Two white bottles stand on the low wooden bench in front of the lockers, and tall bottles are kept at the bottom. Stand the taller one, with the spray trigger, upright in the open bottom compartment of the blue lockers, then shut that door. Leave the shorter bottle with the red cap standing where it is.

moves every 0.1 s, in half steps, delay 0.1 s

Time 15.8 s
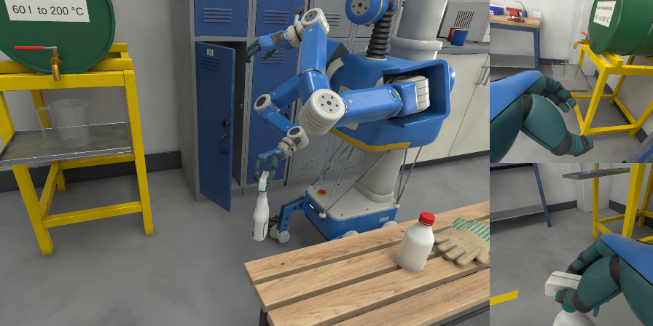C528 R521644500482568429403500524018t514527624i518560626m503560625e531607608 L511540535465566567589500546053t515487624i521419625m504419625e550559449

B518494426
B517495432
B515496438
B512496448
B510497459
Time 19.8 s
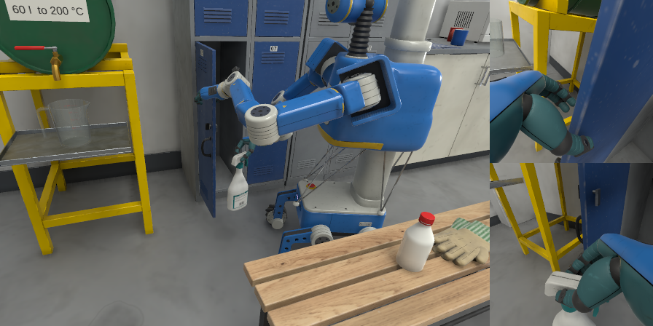C528 R499649552447568450432501573018t514527624i518560626m503560625e555612638 L464594577491564577599500512054t515488624i521419625m504419625e517576464

R494526566502540500500e576550486 L499494498500502500500
R492524566500540500500e573546479
R492524566500540500500e570544474
R492526566500540500500t505533487e566542467
R490524565500538502500e562538460
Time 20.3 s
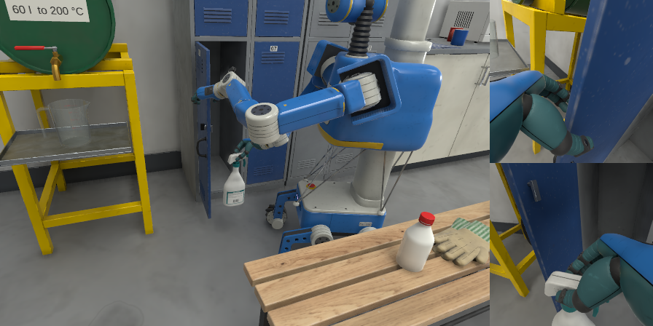C528 R496657570432568472462500592018t514527624i518560626m503560625e573624634 L462594576494563577600500509054t515488624i521419625m504419625e517575463

R490524565501540502500e557536452
R492524566502540500500e546532450
R490524564500538500500e531524452
R488524563500538502500e521520450
R488524563501540502500e511516449
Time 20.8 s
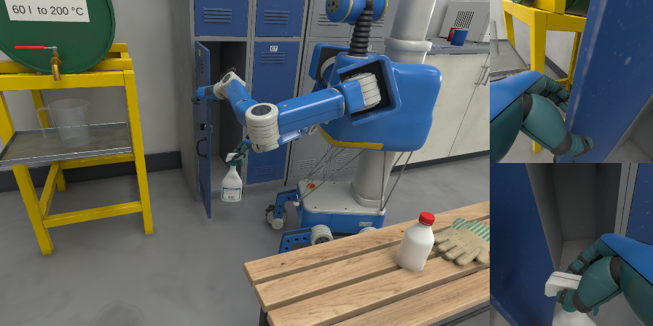C528 R492666589427568497497500600018t513527624i518560626m503560625e586632623 L462594576493563577600500509054t515488624i521419625m504419625e517575463

R490524564502540500500e503514445
R488524565500540500500e489510454
R486524565500538502500e476504471
R478518571501530502500e470498488
R472510578500518500500e476496496
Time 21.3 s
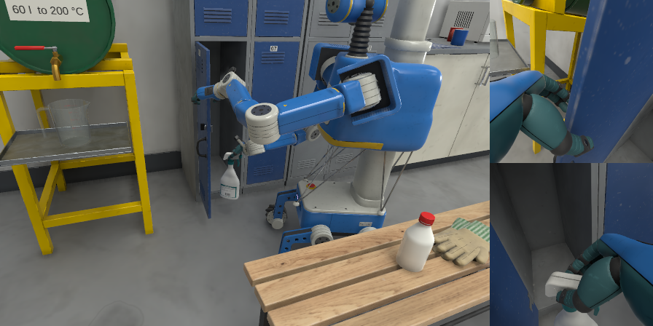C528 R489674607430568523532500595018t512527624i518560626m503561625e586635611 L462594576493563577600500509054t515488624i521419625m504419625e517575463

R467504582500510500500e481496503
R465500582 L502496499
R461498583
R460496585
R463498583
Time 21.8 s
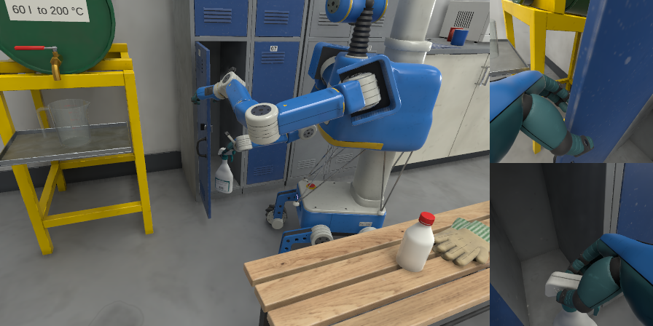C528 R479678629433568530540500591018t512527624i518560626m503561625e579634614 L462594576493563577600500509054t515488624i521419625m504419625e517575463

R460496585
R461496583e462478536
R463496583e461474533
R466496578e460476527
R468498572
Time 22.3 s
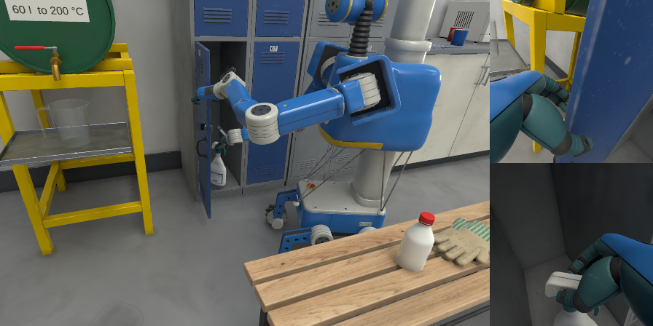C528 R468680651433568530540500591018t512527624i518560626m503561625e570629622 L462594577493563577600500509054t515488624i521419625m504419625e517575463

R473502557
R480506547
R485512533
R490514522
R495512513t507533487
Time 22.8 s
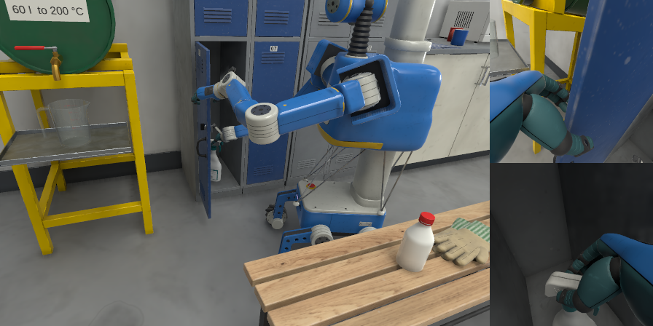C528 R461684666433568530540500591018t512527624i518560626m503561625e561623625 L462594577493563577600500509054t515488624i521419625m504419625e517575463

R499508506
R499506504
R500504502
R502500500
hold
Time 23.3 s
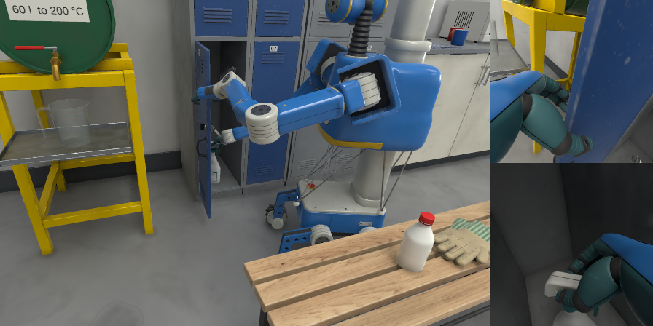C528 R460689669433568530540500592018t513527624i518560626m503560625e557622623 L462594577493563577600500509054t515488624i521419625m504419625e517575463

hold
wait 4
L501494496
hold
hold
L502496499
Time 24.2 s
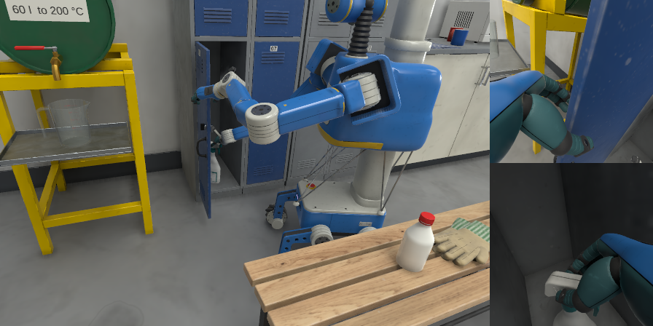C528 R460689669433568530540500592018t513527624i518560626m503560625e556622623 L462594576493563577600500509054t515488624i521419625m504419625e517575463

R500496500t505525492i502480492m501494497 L503496495t500493500i500506500m500506500
R500494498t502509498i501494498m500498499 L510494478502498500500t500487500i500512500m500512500
Rt500499500i499501500m500501500 L514490460502496500500t500487500i500512500m500512500
R504490499t499497500i497503500m499503500 L513488450t500489500i500513500m500512500
R504490499t499496500i498505500m500505500 L509488449502500500500t500490500m500511500
Rt501486499i500518499m500518500 L501490447502504500500t500492500i500506500m500505500e518490451
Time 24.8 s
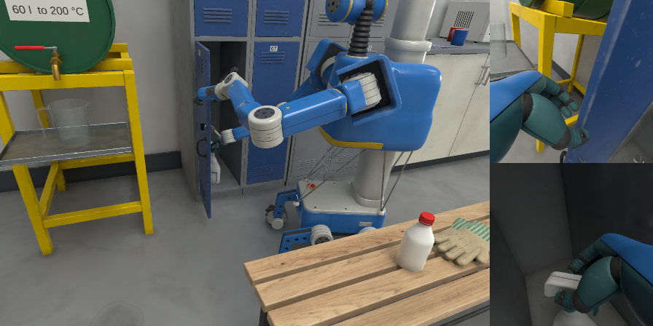C528 R460688669433567530540500592022t514525625i518562626m503562625e556621623 L463593570492563577599500511029t516475624i521432626m504431625e519575456

R505492497t501483499i502519499m501517500 L494492451502508500500t500496500i500504500m500505500e518484453
R512472493t501489500i503514500 L478494466502514500500t500501500i500502500m500501500e507472471
R520452484t501498500m501505500 L466496481500520500500t500495498i500506498m500504499
R529446466t501503500 L458496487500522500500t499500500i500501500m500501500
R536450445500498502500 L460496488500522500500t500493498i500504498m500502499
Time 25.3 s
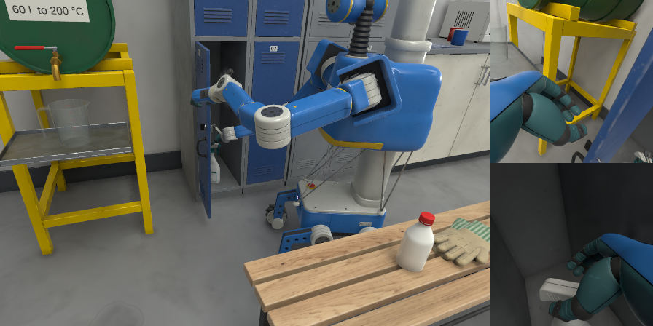C528 R462683667433568530540500591056t515510624i520581626m504580625e562624626 L460592560499562579600500501015t516469624i521439625m504439625e522570447

R542464424t500502500e553524493 L458496487500522500500t501490497i500506498m500503499
R543478410e542522482 L457494491500524502500t500500501i500499500m500499500
R541486401e534522469 L463496509500524502500
R543488402e535522466 L470496528500522500500i500495502
R553490410500496500500e548522475 L479498544500522500500
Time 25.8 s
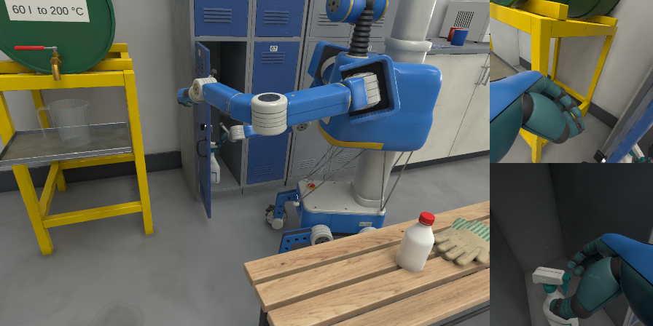C528 R473675648432567529540500592053t515513624i521581626m504580625e576630623 L449592558515562577598501480008t515464624i521442624m504440625e519563452

R568492426500490500500e565518489 L481496551500522502500t500501500
R587494456500482500500e595508515 L484496556500522502500
R601496484500474500500e616494539 L485496558500520502500
R607500500500470500500e627480552 L488498555500516502500
R605500501500470500500e622466555 L490496547498514500500
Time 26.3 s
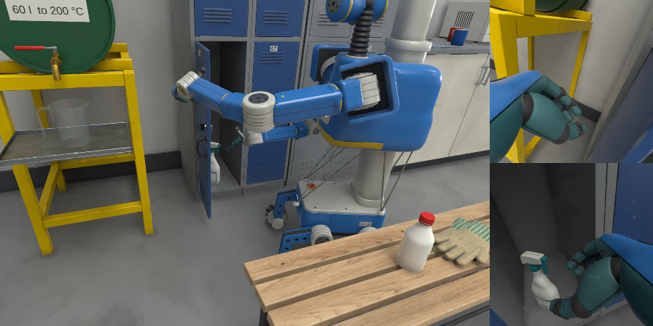C528 R492673632429567521528500596053t515513624i521581626m504580625e597633624 L444592571530562572592500461012t515467625i521440625m504439625e513568471

R600498502502472500500e613456553 L493496537498512500500
R595498501501474502500e601448548 L494496533500510502500
R582500502500476502500e584450542 L493498527500508502500
R564498501500482500500e562456532 L494496523500508500500
R537498501500490500500 L497498514
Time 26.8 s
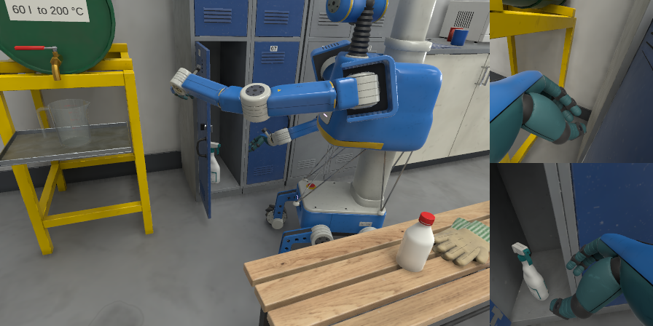C528 R517674632426567502503500600053t515513624i521581626m504580625e625621637 L442592581538563568587500451013t515467625i521440625m504439625e512567489

R513496499500496500500
hold
hold
R500498500
hold
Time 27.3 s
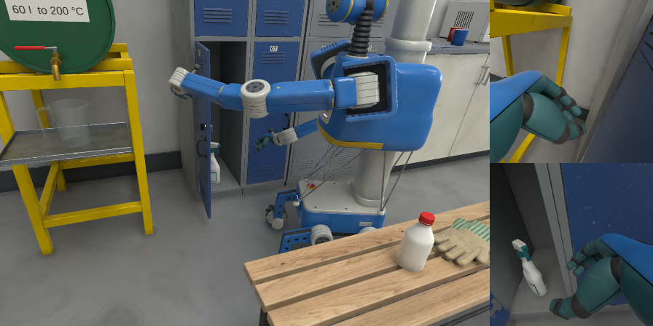C528 R522674632426567499499500600053t515513624i521581626m504580625e630618639 L441592583540563567586500449013t515467625i521440625m504439625e512566493

R500498500
R501500502
hold
hold
hold
R500496498 L518496502
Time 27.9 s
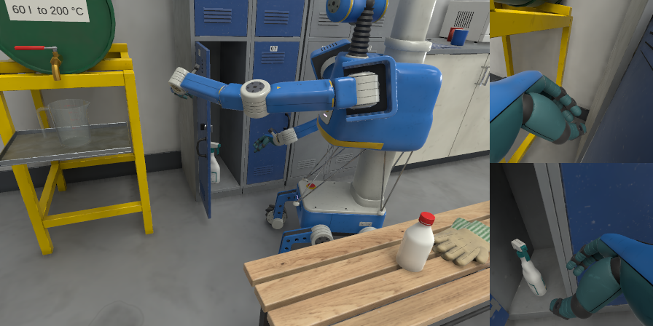C528 R522674632426567499499500600053t515513624i521581626m504580625e630618639 L441592583540563567586500449013t515467625i521440625m504439625e512566493

L535496509500496502500
L545496511500494502500
L549496512502494500500
L550498513502494500500
L552496513500492500500e500488459
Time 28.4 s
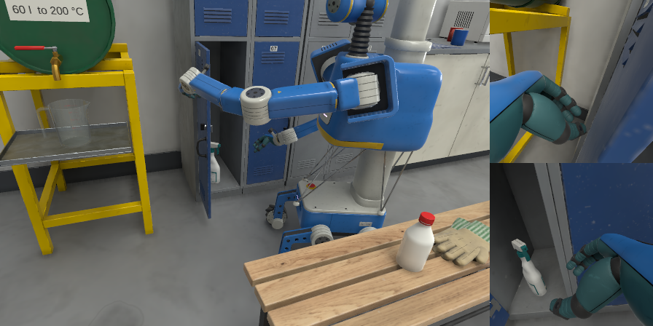C528 R522674632426567499499500600053t515513624i521581626m504580625e630618639 L450592586536563569588501453013t515467625i521440625m504439625e512568483

L558496516500490498500e499478463
L562496524502488499500e500468467
L568498532502484499500e497458481
L571498538502482499500e498462491
L575498548502482499500e497490512
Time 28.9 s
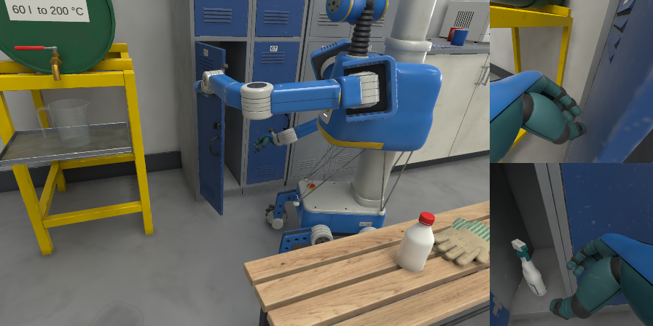C528 R522674632426567499499500600053t515513624i521581626m504580625e630618639 L466592593528562573593501463012t515466624i521440625m504439625e512561474

L570496557502482499500
L562496565502480499500t500501500
L555496569504478499500
L549496574504478499500
L540496578502478500500e509530587
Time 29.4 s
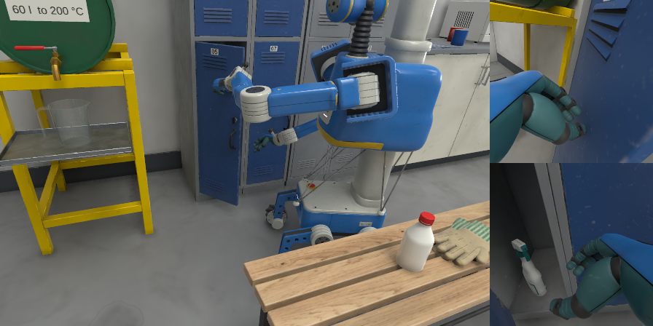C528 R522674632426567499499500600053t515513624i521581626m504580625e630618639 L482592609516560578598500480013t515467624i521440625m504439625e512567483

L532496578502478500500e513516590
L526496577504480501500e517512589
L517498570504482501500e520508585
L509498564502484500500
L503498554502486500500
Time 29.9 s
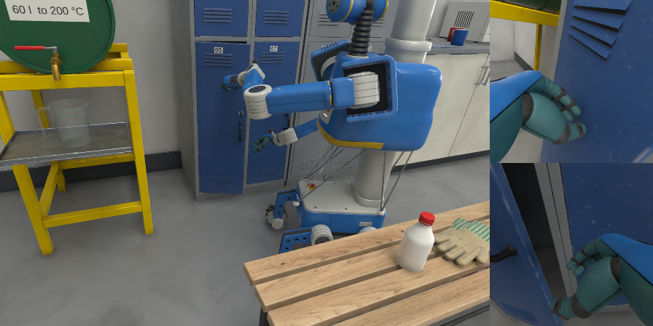C528 R522674632426567499499500600053t515513624i521581626m504580625e630618639 L488592630502558581600500498013t515467624i521440625m504439625e516572505

L500496548502486500500e519484563
L500496539502488500500e514468551
L500496533501492502500e512464544
L498496524500494500500e511470532
L498496516500494500500e510478527
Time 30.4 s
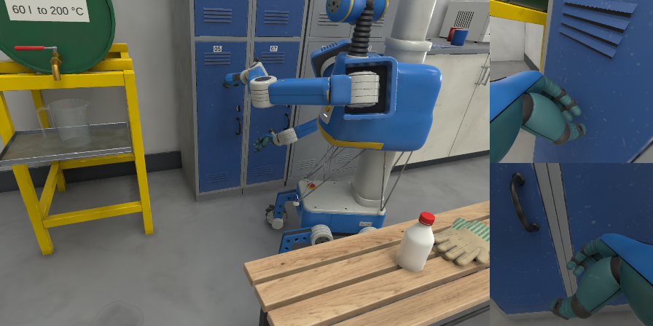C528 R522674632426567499499500600053t515513624i521581626m504580625e630618639 L487592641493558582600501508013t515467624i521440625m504439625e520567520

Le505490512
hold
L499496498
hold
hold
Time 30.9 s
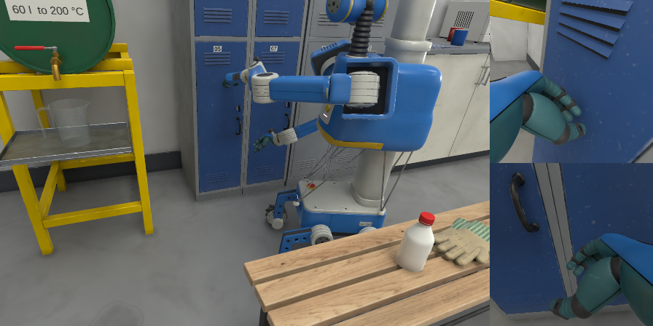C528 R522674632426567499499500600053t515513624i521581626m504580625e630618639 L486592643492558581600501510013t515467624i521440625m504439625e521564523

L508494477t500506500i500494500m500494500e488490481
L514492454t500518500i500482500m500484500e477488459
L518490435t500519500i500481500m500484500e472494439
L522490427m500486500e473498434
L520490427e476498430
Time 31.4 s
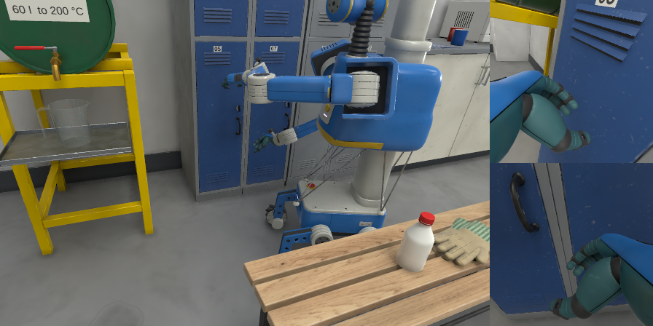C528 R522674632426567499499500600053t515513624i521581626m504580625e630618639 L489591633491557581599501510044t515483625i521423626m504425625e517562515

L518490435500502498500
L516492446
L512492460
L508496477
hold
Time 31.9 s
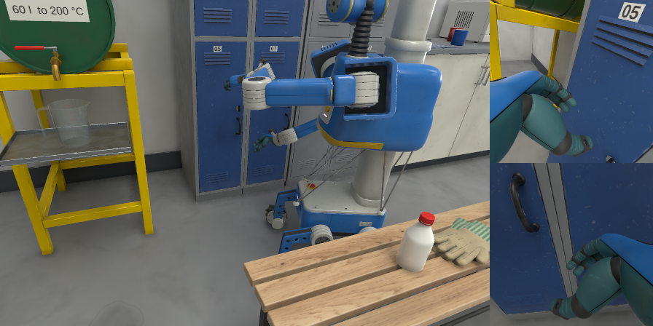C528 R522674632426567499499500600053t515513624i521581626m504580625e630618639 L493589619492557582600500509053t515487624i521420625m504420625e513563500

hold
L502496500
hold
L502496499
hold
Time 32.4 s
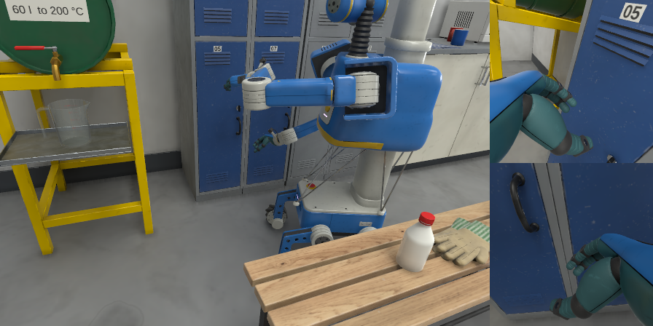C528 R522674632426567499499500600053t515513624i521581626m504580625e630618639 L493589619493557582600500509053t515487624i521420625m504420625e513563500

hold
hold
hold
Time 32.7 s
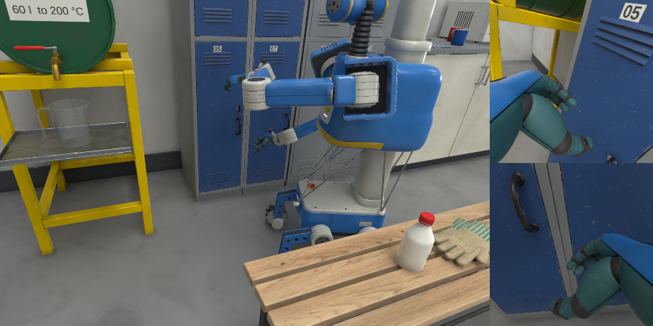C528 R522674632426567499499500600053t515513624i521581626m504580625e630618639 L493589619493557582600500509053t515487624i521420625m504420625e513563500

hold
hold
hold
hold
hold
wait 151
done
